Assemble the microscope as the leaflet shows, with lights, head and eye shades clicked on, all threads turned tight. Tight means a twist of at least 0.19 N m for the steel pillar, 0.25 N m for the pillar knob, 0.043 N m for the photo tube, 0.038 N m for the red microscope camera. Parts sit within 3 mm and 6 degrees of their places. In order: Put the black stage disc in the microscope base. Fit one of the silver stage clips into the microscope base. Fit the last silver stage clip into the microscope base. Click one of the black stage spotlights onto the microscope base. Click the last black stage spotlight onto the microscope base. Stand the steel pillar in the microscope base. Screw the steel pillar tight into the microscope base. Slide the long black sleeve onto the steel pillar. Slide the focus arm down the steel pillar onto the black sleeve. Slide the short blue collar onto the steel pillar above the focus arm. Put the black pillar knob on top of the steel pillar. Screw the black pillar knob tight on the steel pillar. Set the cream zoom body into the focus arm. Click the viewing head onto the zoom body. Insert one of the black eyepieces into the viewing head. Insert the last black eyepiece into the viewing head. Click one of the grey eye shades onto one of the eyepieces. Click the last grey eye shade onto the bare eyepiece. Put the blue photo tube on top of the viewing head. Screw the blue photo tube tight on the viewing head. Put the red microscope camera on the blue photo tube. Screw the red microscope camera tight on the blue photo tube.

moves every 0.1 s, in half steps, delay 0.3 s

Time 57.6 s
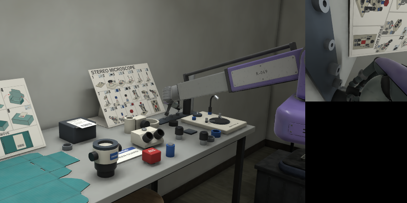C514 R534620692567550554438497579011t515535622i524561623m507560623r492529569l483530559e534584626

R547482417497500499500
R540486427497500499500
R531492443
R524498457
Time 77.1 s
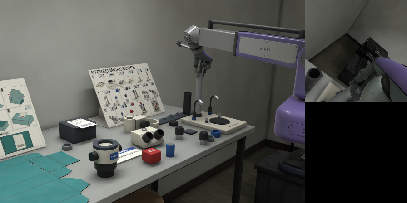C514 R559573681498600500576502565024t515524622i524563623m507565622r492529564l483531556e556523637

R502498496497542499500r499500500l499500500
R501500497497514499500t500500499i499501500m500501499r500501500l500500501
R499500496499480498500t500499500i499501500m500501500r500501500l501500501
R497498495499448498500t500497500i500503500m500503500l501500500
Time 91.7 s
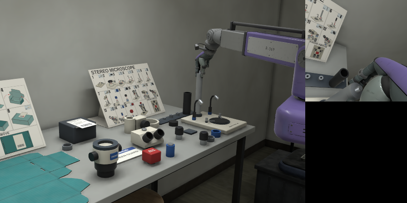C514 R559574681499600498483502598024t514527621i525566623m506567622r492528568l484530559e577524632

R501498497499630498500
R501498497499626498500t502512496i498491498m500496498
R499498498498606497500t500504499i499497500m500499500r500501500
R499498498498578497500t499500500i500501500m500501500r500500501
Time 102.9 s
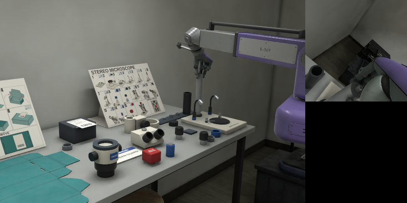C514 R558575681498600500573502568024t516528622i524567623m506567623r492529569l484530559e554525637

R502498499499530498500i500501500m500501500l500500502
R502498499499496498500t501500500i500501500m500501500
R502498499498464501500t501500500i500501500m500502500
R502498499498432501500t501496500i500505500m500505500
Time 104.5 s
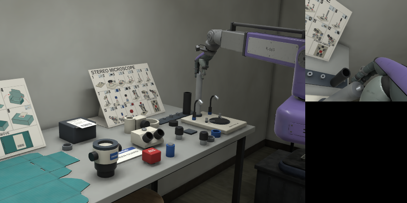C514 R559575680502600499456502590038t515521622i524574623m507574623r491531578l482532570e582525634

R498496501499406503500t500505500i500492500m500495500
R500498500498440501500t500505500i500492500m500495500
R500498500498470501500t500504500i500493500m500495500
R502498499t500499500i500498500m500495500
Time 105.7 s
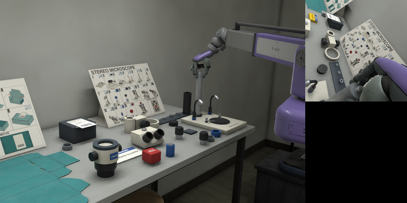C514 R558575681500600500400500508024t514527622i525566623m506567623r492530575l483531566e592525659

R503498498502628499500r500499496l500499496
R502498496502628499500r500499496
R502498496502628499500r500499496l500500498
R502498496503628498500i498488497r500500496l500501498
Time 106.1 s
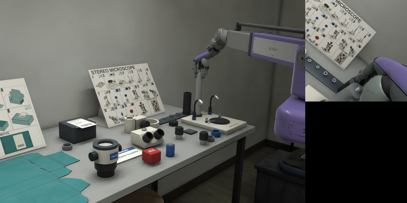C514 R558575681500600498434501575024t514527622i525566623m506567623r492529570l483531561e589525642

R502498496502630496500
R502498496501632497500
R501498497501632497500r500500497
R501498497501630497500
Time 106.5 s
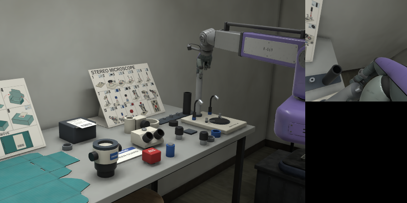C514 R559575681499600499515501599024t515527622i525566623m507567623r492528566l483531557e573525631

R501498497498626497500t502512496i498491498m500494498r500500498
R501498497498604497500t501504499i499497500m500498500r500501500
R501498497498578497500t500499500i500501500m500501500r500500501
R501498497499546498500
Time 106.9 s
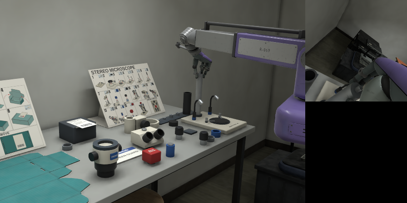C514 R558575681498600501587501550024t515527622i525566623m507567623r492528564l483531556e552525639

R502498499497516499500i500501500m500501500
R502498499498480501500t500499500m500501500
R502498499500448500500t500497500i500504500m500503500
R502498496500414500500t500494500i500508500m500506500r500500503l500499504
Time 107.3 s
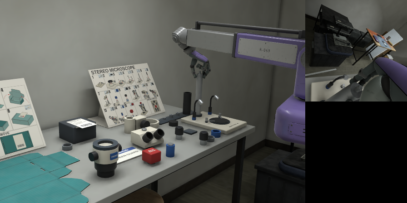C514 R558575681500600501600500505028t515525622i525568624m507568623r492528566l483531557e544525653

R503498498500388500500t500496500i499506500m500504500r500501506l499500505
R503496498500372500500t500499500i499502499l500499507
R503496498501368502500r499502507l500501508
R502498499501368502500r499502506l500501508
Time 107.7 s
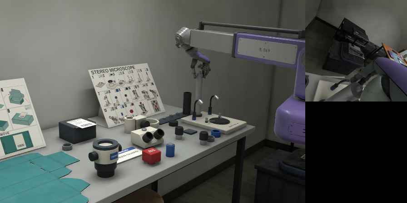C514 R558575681500600499589501545037t515521622i525574624m507573623r492528568l483531559e547525646

R503498501504370502500i499500500
R503496501502370503500r500501502
R503496501502370503500l500501502
R503496501502370503500
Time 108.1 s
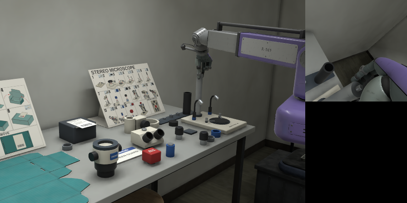C514 R558575681501600498521502598038t515521622i524574623m507574623r491531577l482531568e565525632

R501496502502370503500
R501496502501368504500
R501496502498374504500t500502500i500497500m500498500
R501496502498394504500t500505500i500494500m500495500
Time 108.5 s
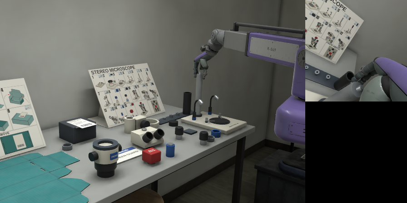C514 R559575680502600499437502578038t515521622i523574623m507574623r491531578l482532570e584525636

R501498502499424503500t500505500i500494500m500495500
R500498500499480503500t500505500i500494500m500494500
R502498499498534501500t500504500i500495500m500494500
R502498496498582501500t500503499i500497499m499498499
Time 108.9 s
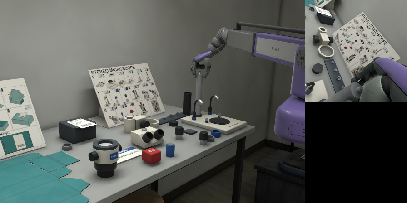C514 R559575681501600500401501511031t515524622i523570623m507570623r491531578l482532570e592525655

R502500496500612500500t502509497i499494499m499496498r500499497l500500499
R502500496500626500500t503515495i499491498m499493497r500499496l501499496
R503498498502630499500t503516495i499490498m500491497r500499496l502499496
R501498497502630499500r500499496l502500496
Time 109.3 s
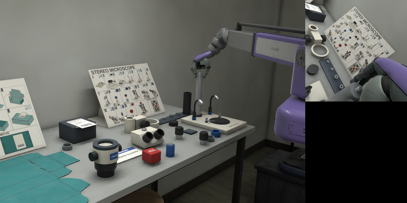C514 R559575681500600499408500539027t514526622i524568623m506568623r491531578l482532570e592525652

R501498497503628498500t503514496r500499496l501500496
R502498499503630498500t506514496i497490498r500499496l501499496
R502498499502630496500r500499496l501499496
R499496498501630497500t510513496r500499496l501500496
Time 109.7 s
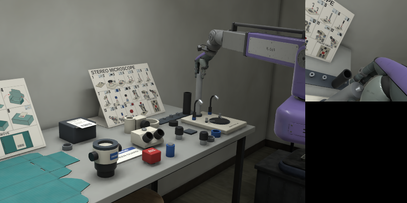C514 R559575681499600498472502596024t512528621i525567623m507568623r492530574l483531564e582525634

R496496498501630497500t512513496i498488497m499495498r500499496
R494496499501632497500t513513496m500497499r500499496l500500498
R493498500501628497500t511510497i499492498m500499499l500500499
R500500500500490500500t505502500i499498500m500501501r500501500l500500501
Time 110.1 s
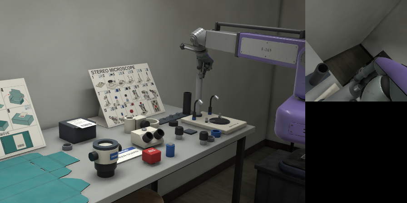C514 R560575680499600499556502583020t508530621i524567623m506563622r492529569l484530559e562526633

Rt502498501i500501501m500502501r500501502
Rt503497501i500501500
R496500505i500501500m500502500r500500501
Rt500498500m500502500
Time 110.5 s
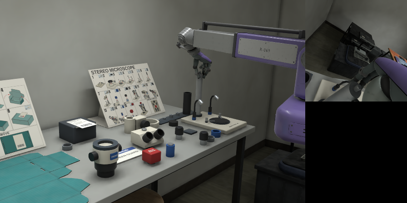C514 R560575680498600500581502559020t507530620i524568623m506563622r492529568l484531558e550526642

Rt501497500i500503499m500504500
Rt504493500i500507499m500507500r500500503l500500502
R499496498500496500500t506493501i500505500m500507501
R496494501501488497500t505496501i500502500m500505501r499502506l499501508
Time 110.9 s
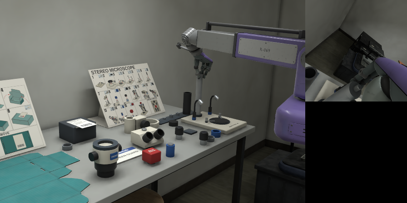C514 R559576680499600500577501563025t507527621i524569624m506565622r492529569l484531559e554526638

R494494502501486497500t503499501m500503501r499502506l499501508
Rt502500500l499501507
R500498500500496500500l500501503
R502498499500496500500t501500500l500501502
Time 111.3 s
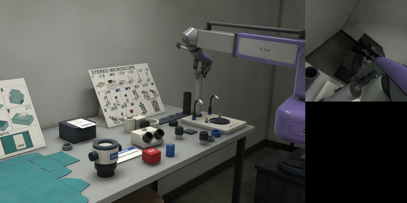C514 R559575680500600500574500567038t513521621i524574623m506573623r491530574l483531564e554525638

R502498499500486500500l500501502
R502498499501470502500
R502498499501448502500
R504498499500426500500
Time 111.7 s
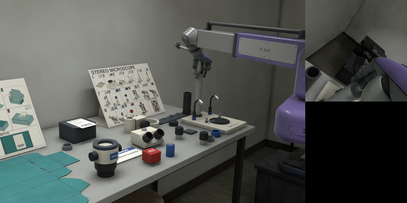C514 R558575681500600500571500570038t514521621i524574623m506574623r491531578l482532569e554525637

R504498499500420500500t500503501i500495500m500496500
R504498499503432501500t500504501i500494500m500495500
R502496499504456502500t500505500i500494500m500494500
R502498499501478502500t500506500i500494500m500495500
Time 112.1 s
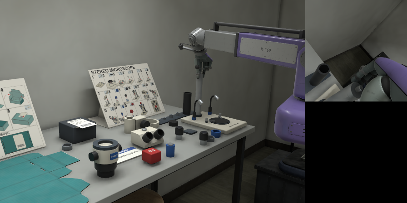C514 R559575681501600499539501592037t515521622i524574623m506574623r491531578l482532569e561525633

Rt500505500i500498500m500495500
Rt501505499i499495499m500497499
Rt502516495i498489498m500492497r500499497l500500499
Rt502522492i498486497m500489495r501499496l501499496
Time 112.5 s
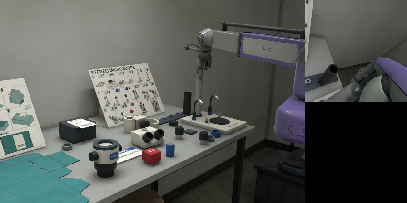C514 R559575681500600500513500599027t515526623i524568624m506567623r491531578l482532569e570525630

Rt502521492
Rt502522492i498485497m500488496r500499496l502499496
Rr500499496l501500496
R502498499r500499496l501499496
Rr500499496l501499496
R502498499m499489496r500499496l500500496
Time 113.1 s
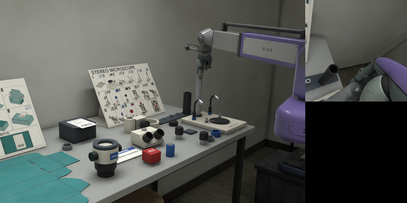C514 R559575681500600500513500599024t515527622i525567623m506566623r492530574l483531565e570525630

Rt503523492r500499496
Rr500499496
Rr500500496l500500499
R502498499500502500500
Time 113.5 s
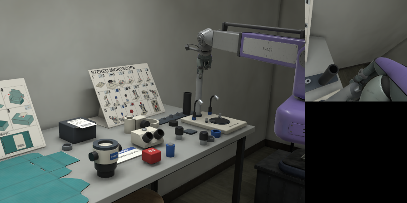C514 R559575681500600500513500599024t515527622i525566623m507565623r492529570l484530559e570525630

R502498499500512500500
R502498499500524500500
R502498499500530500500r500501497
R502498499500530500500t505526490i497486496m499487495
R502498499500530500500t507529488i497484496m499486494
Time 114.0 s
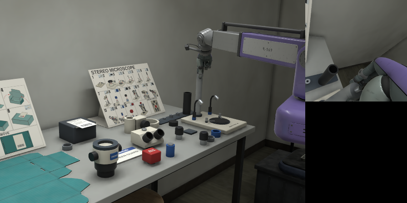C514 R559575681500600500516500599024t514527622i525566623m506565623r492528566l483531557e569525630

R502498499500530500500t509531486i496483495m499484493
R503498498500530500500
R503498498499530498500t512531487
R503498498499524498500
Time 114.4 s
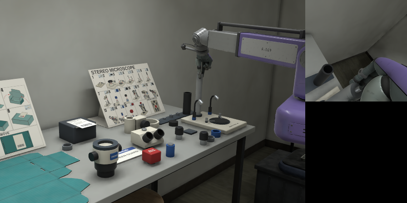C514 R559575681500600500535500594023t511527622i525565623m506565623r492529564l483531557e564525631

R503498498500516500500
R503498498500512500500t514531486
R502498499500498500500
hold
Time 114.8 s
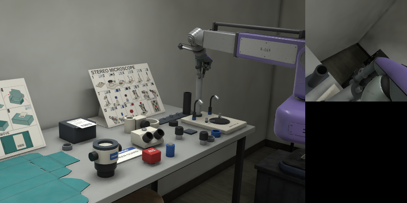C514 R558575681500600500552500585022t509528622i525565623m505565623r492529564l483531557e560525633

Rt515531486i497483495
hold
hold
Rt511523492i497487497m500489496
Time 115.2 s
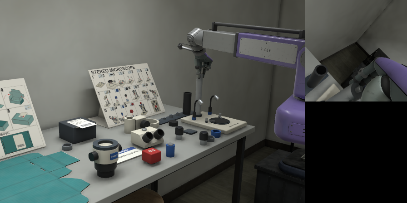C514 R558575681500600501552500585022t510528622i525565623m505565623r492529564l483531557e560526633

R502498499500504500500t503507498i499496499m500497499r500500499
Rt500499500i499500500m500501500r500500499
Ri499501500r499500500
Rt501500500m500501500r499500500
Rt501500500i500501500m500501500r500500499
Rt501497500i500503500m500503500r500500499
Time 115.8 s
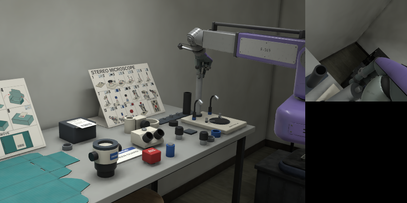C514 R559575681500600501553500585026t509525622i525567623m505567623r492529564l483531557e559526633

Rt503494500i500507500m500506500r500500503l500500502
Rt504492500i499509500m501509500l500500508
Rt503495500m501506500r499501509l500500506
Rt502498500i499503500l500501509
hold
Rt501501500r500501503l500501505
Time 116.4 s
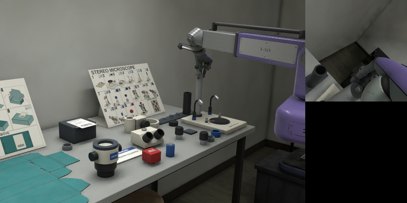C514 R559575681500600500554500584039t512520622i525574623m505573623r492529567l483530560e559526633

R502490499r500501502
R502476499r500501502l500501502
R498466504501496502500l500501502
R492468510505488507500l500501502
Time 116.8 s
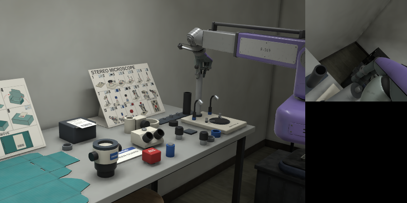C514 R559575681500600500554500584043t514518622i524577623m506576623r491530576l482531568e559526633

R485476520506478513500t501498500i500502499m500503499
R477482530508468519500t501494500i500505499m500506499
R472490541507460522500t500494500i500506500m500506500
R475498549508456526500
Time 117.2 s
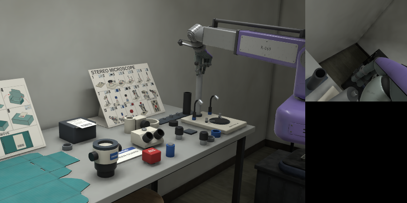C514 R558570682498600501551500586043t514519622i524577623m506576623r491531578l482532570e560521633

R483516557507454529500
R495536564506454530500t500499500
R508556565503454529500
R518566558501452530500
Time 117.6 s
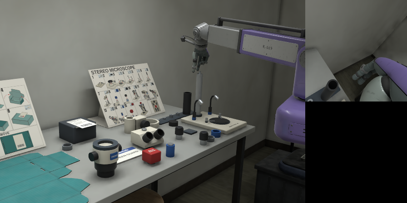C514 R552568690484599504527501596054t515513622i524583623m506582623r491531578l482532570e567520638

R521568549500452532500
R521564539497452531500
R519556531496458529500
R516548523495462525500
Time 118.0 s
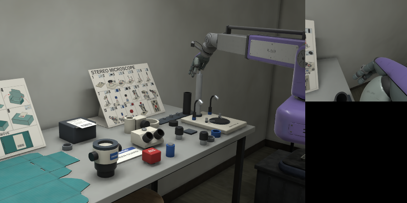C514 R552578702465594497495502600055t515512622i524583623m506583623r491531578l482532570e582531652

R510542518495468521500
R505536511493476514500
R498528504495484511500
R492524496
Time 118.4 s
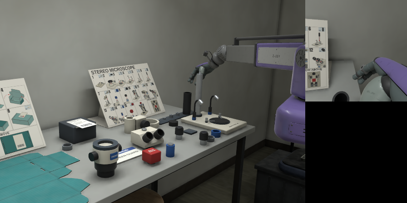C514 R555589708451585482466501594055t515512622i524583623m506583623r491531578l482532570e597546668

R491518494
hold
hold
R501496497
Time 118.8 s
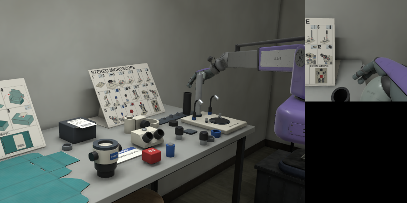C514 R554596709448581473454500589055t515512622i524583623m506583623r491531578l482532570e600554675

hold
hold
hold
R499498498
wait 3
R493508493
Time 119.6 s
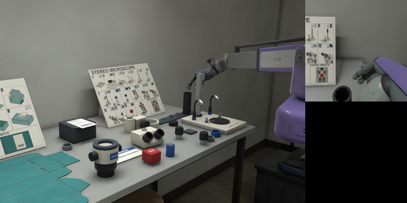C514 R553597709448581473454500589055t515512622i524583623m506583623r491531578l482532570e599555675

R486520490
R479530487
R479532487
R479530487
R486522490t500501500m500498500
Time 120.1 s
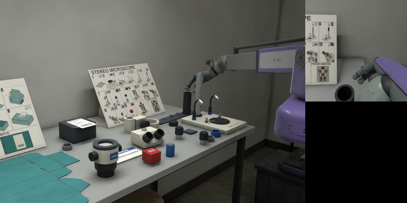C514 R552600708448581473454500589055t515512622i524583623m506583623r491531578l482532570e598556674

R491512494t500505500i500496500m500495500
R497504495m500495500
R498500497m500495500
Ri500497500m500494500
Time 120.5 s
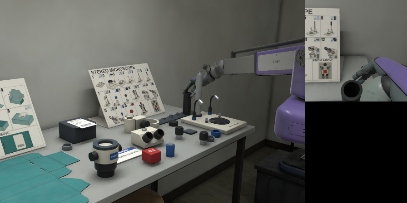C514 R548605706448581473454500589054t515513622i524583623m506582623r491531578l482532570e595562672

Rt500501500i500496500m500494500
Rt500501500i500496500m500494500
Rt500502500i500494500m500499500
Rt500498500i500493500
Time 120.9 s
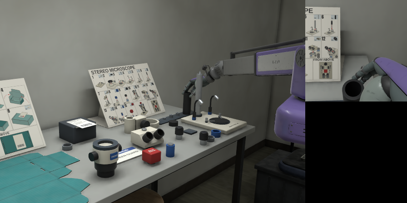C514 R547606706448581473454500589044t515517622i524578623m506574623r491531578l482532570e594562672

Ri500493500
Rt500501500i500497500m500498500
Rt501511498i499495499m500494498r500500498l501500499
Rt501521496i499492498m500490497r500499496l501499496
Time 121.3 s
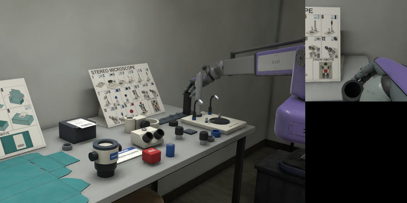C514 R547606706448581473454500589041t515516622i524571623m506573623r491531578l482532570e594562672

Rt502525493i498488497m500489496l502499496
R501486497t502524494r500499496l502499496
R501466497i498487497m499488496r500499496l502500496
R504438495r500499496l501499496
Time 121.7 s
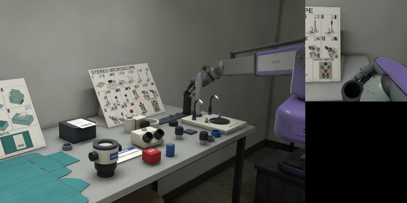C514 R547606706448581473454500589037t515518622i524570623m506570623r491531576l482532567e594562672

R506410491500502500500t502524494r500499496l501499496
R509384484500504500500r500499496l500499496
R510368476500506500500r500499496
R514362471500506500500r500499496l500501498
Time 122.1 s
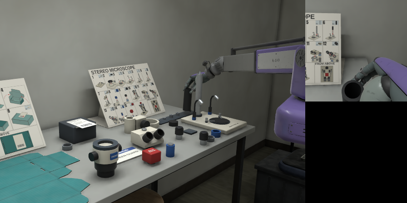C514 R548598705448581473454500589036t515518622i523570623m506570623r492530572l484530562e594558671

R515358468498508501500r500500496
R514362467498508501500
R512366465498508501500r500500497l500500499
R514378464500508500500
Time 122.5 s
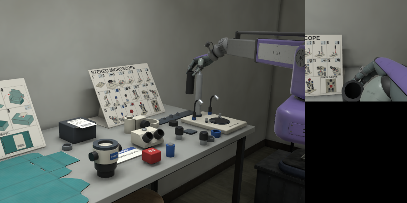C514 R550572701447581475458500591036t514518622i523570623m505570623r492528567l483530558e596536666

R514394464500508500500
R518418459497508499500m500489497r500501497
R522446451498508501500
R527478448498508501500
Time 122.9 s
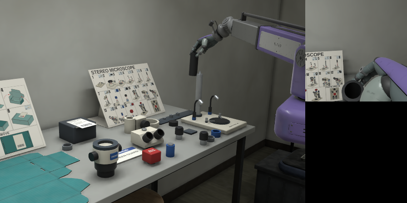C514 R553547694445581478464501593036t514518622i523570623m505570623r492528565l483531556e598514657

R527502450500506500500
R520522465
R510528483
R504522495
